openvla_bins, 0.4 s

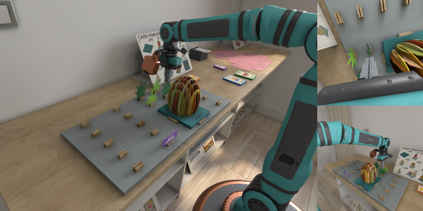R 43 -125 955, -6 84 53, 75 39 -53, 1. Camera 520, 6 -84 -53

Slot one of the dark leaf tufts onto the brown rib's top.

133 87 99 128 128 128 0
